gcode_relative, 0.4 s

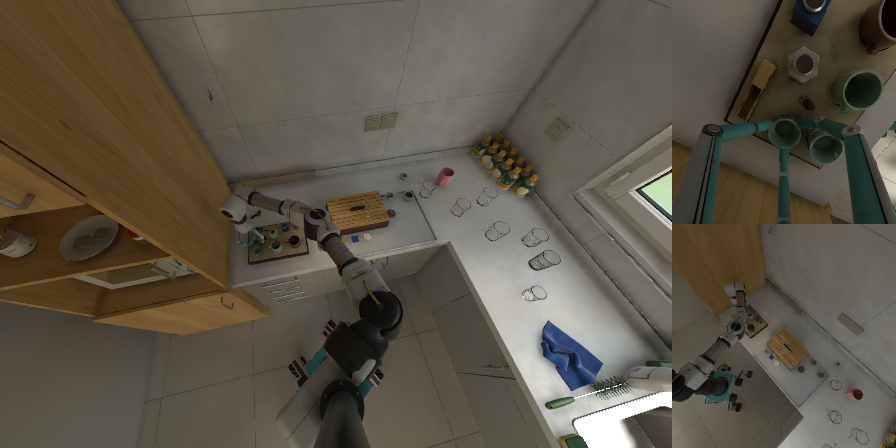R 706 -136 53, 0 0 -100, -82 57 0, 41, tips 0 -26 199, 24 14 199, -23 14 199. Base. Head -46 59. Camera 52 -55 1075, 36 -37 -86, -72 -70 0

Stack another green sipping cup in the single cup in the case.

G91 G1 X0.7 Y-0.1 Z0.0 A-0.1 B0.2 C0.0 S46.2
M100 (thumb) 0.0 -11.6 2.0
M100 (index) 15.9 8.6 3.6
M100 (middle) -14.9 8.4 3.5
